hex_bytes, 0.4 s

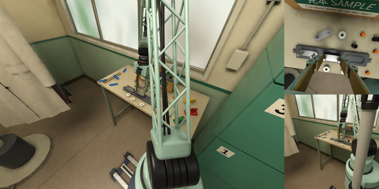R -12 599 706, -9 99 -10, 78 1 -62, 70. Base. Camera 665, 0 68 74, 100 0 0

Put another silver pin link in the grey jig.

7F98078187F780D7DCAA8800800800
